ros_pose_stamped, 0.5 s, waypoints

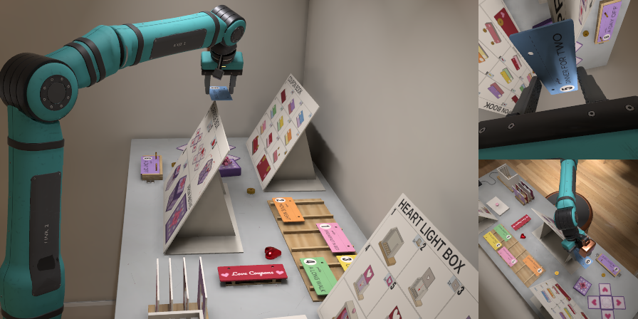R 622 393 304, 12 48 -87, -97 24 0, 57. Base. Camera 46 -1157 727, 36 86 -36, 93 -37 3
pose: {position: {x: 0.6224, y: 0.3930, z: 0.3040}, orientation: {x: -0.595, y: 0.762, z: 0.157, w: 0.203}}
gripper: {position: 0.0569}
base: {forward: 0.0000, left: 0.0000, turn_left: 0.000}

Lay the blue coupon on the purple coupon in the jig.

pose: {position: {x: 0.5083, y: 0.5315, z: 0.2556}, orientation: {x: -0.595, y: 0.761, z: 0.160, w: 0.204}}
gripper: {position: 0.0449}
